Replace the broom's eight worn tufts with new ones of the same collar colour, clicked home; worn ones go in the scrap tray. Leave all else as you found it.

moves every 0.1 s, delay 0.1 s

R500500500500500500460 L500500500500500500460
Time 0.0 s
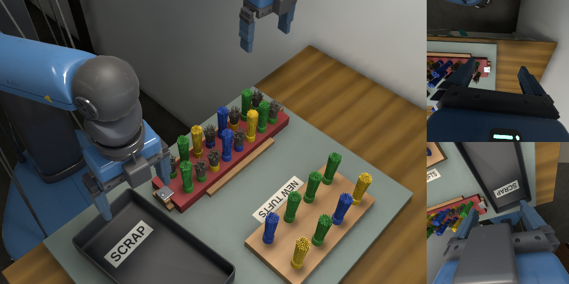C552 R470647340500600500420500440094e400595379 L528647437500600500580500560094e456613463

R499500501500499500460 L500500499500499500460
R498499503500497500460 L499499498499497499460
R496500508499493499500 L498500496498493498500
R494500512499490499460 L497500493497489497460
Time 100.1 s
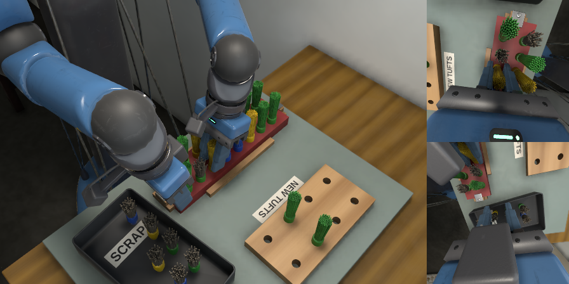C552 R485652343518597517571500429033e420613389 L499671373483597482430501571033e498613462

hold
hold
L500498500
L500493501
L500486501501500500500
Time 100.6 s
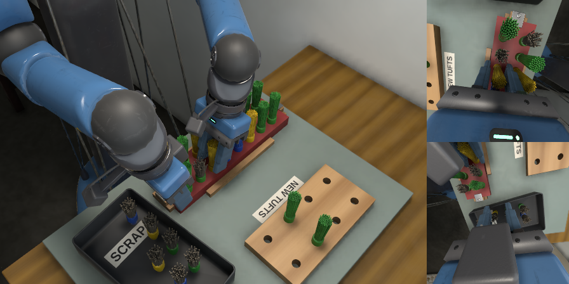C552 R485652343518597517571500429033e420613389 L499670373483597482430501571033e497613462

L500477500
R500500501 L500470499
R502499505 L501468500
R504499510 L505470499
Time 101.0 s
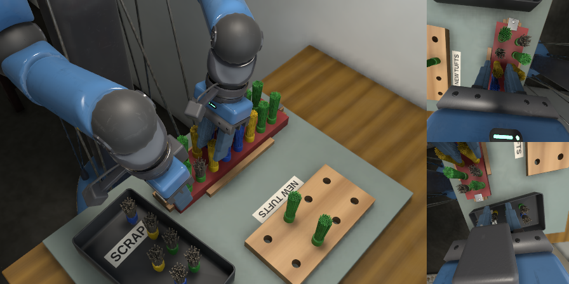C552 R486652345518597517570500429033e420613389 L500656373483597483430500571033e498613461

R507499519 L517477497
R511498528 L529486495
R514498536 L539493493
R515499539 L543499493
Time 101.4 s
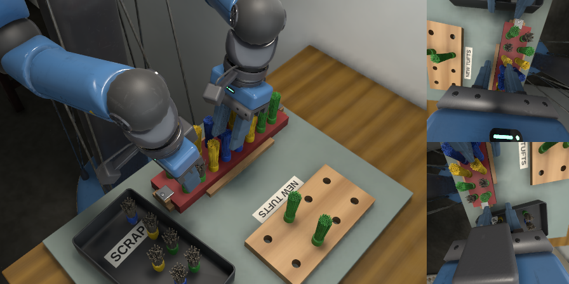C552 R491651358517597517570500429033e417613392 L513650370483597483430500571033e500613455

R514501536 L539503493
R511503529 L532505495
R507505519 L520506497
R504505510 L510506498
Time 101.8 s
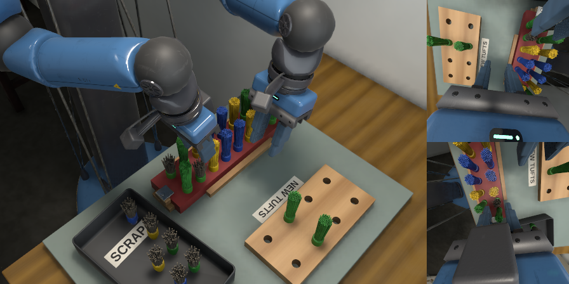C552 R495653368517597517571500429033e415613393 L525652368483597483430500571033e504612450

R501503503 L503504499
R500501500500500500500
hold
R500500500
hold
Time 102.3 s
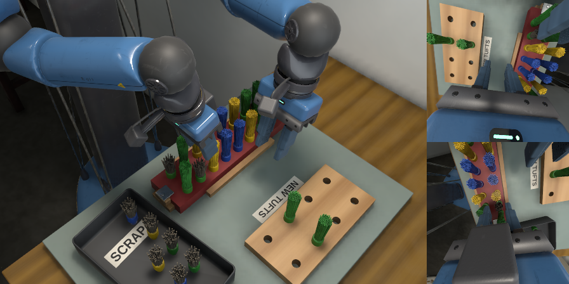C552 R495654369517597517570500429033e414613393 L526653368483597483430500571033e504612450

hold
R500503500 L500504500
R500507500 L500510500
R500513500 L500518501
R500519500 L500527500
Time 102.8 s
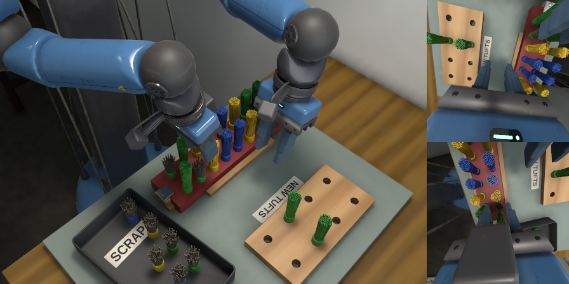C552 R496658369517597517570500429033e414613393 L526659368483597483430500571033e503612450

R500525500 L500535500
R500528500 L500539500
R499524500 L500537501
R499519500 L500530500
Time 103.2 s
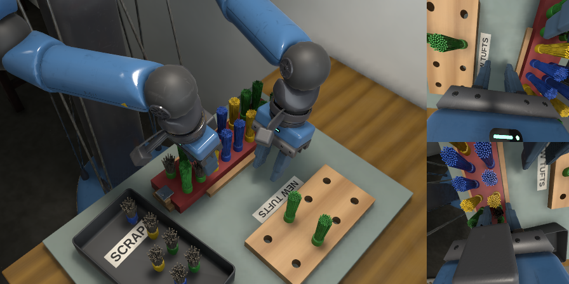C552 R495669369517597517571500429033e413613393 L526676368483597483430500571033e503612451

R500513500 L500520500
R500508500500500500467 L500512500
L500509500
L500507500
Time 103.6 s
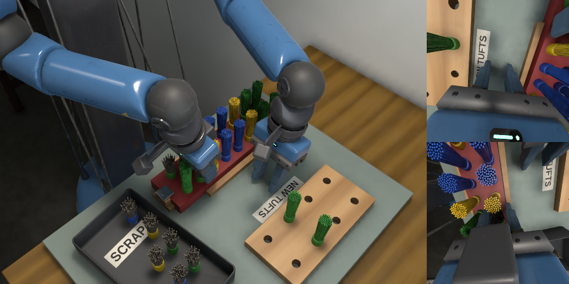C552 R495672369517597517571500429028e413613393 L526681368483597483430500571033e504612450

L499506500
L499505500
L499506500
L499508500
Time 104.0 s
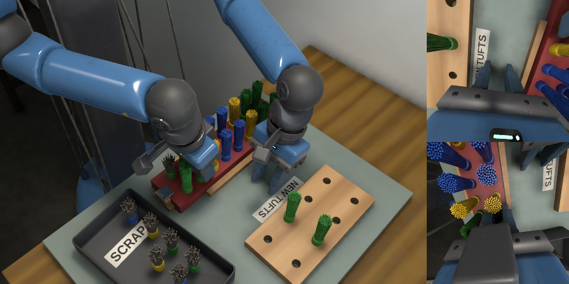C552 R495672369517597517570500429022e413613393 L526682368483597483430500571033e504612450

R501496500
R501492500
R500488500
R501482499 L499507500
R501472499 L499503500
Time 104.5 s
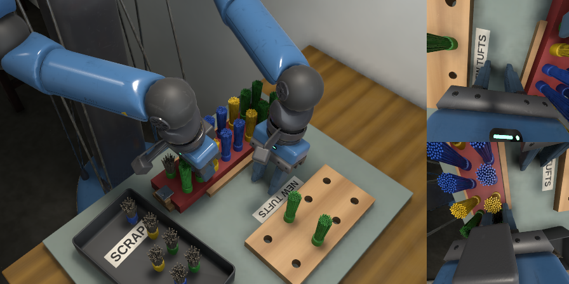C552 R495671369518597517571500429022e413613394 L526682368483597484430500571033e504612450

R500462499 L499498500
R499462500 L499485500
R499458499 L500470499
R494463492 L500458500
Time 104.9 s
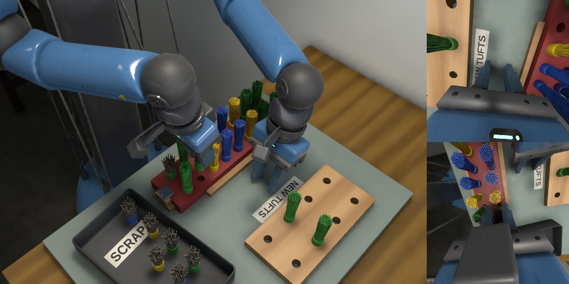C552 R495656369518597517570500429022e414613393 L525677368483597483430500571033e503612451

R489473485 L500451499
R484485479 L503452495
R481495475 L507459488
R478502469 L515473474
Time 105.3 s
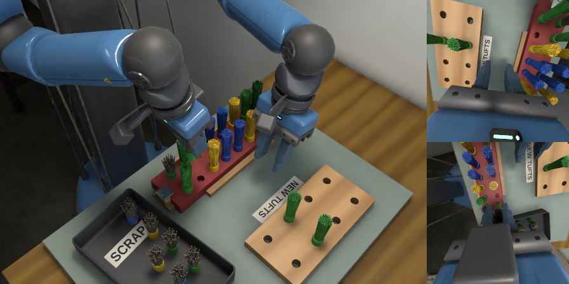C552 R489646360518597517571500429022e415613393 L527655365483597483429501571033e505611447

R474506464 L523487461
R472511461 L528495454
R472515460 L528499453
R474516463 L526501457
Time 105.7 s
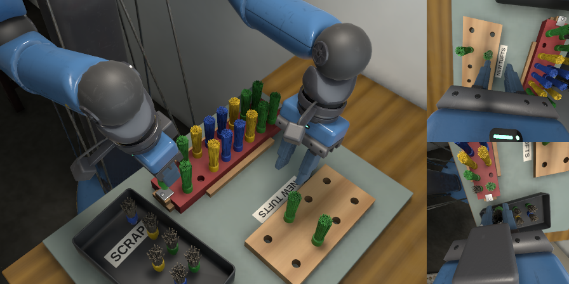C552 R478649346518597518571500429022e416613393 L536652349483597483430500571033e514604428

R477514469 L522503463
R483509479 L515506475
R490505487 L508507487
R495503495 L503505496
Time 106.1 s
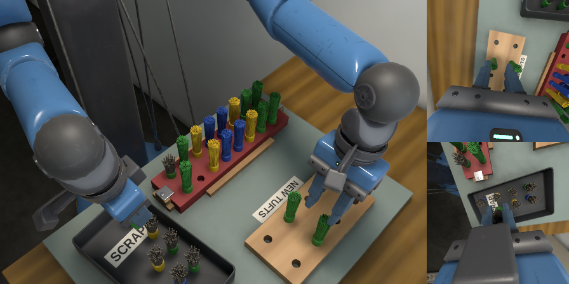C552 R469654334518597518570500429022e418613391 L545654335483597484430499571033e520596417

hold
hold
R500499500
hold
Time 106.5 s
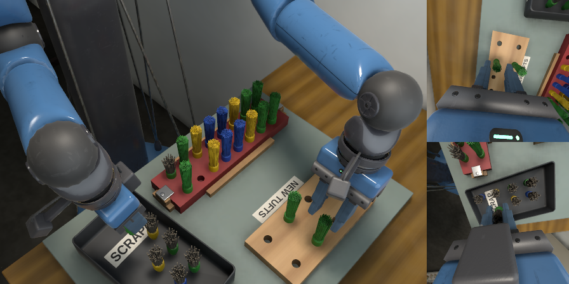C552 R468655334517597517571500429022e418613391 L545655335483597483430500571033e520596416

hold
hold
R501505500 L500504500
R501511500 L500509500
R501520500 L500517500
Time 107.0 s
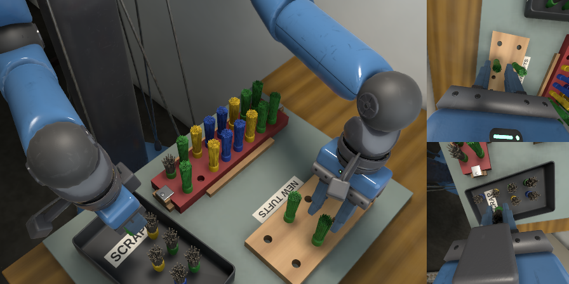C552 R469657333517597517571500429022e418613391 L545657334483597483430500571033e520596416

R500528500 L500525500
R500531500 L500529500
R500529500 L500527500
R500521500 L500520501
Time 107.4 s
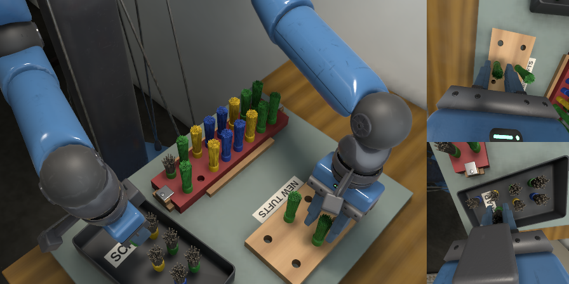C552 R469668333517597518571500429022e418613392 L545667334483597483430500571033e521595415

R500512500499501500511 L500512501499500500467
L500505500
R499501500500500500500 L500502500500500500500
hold
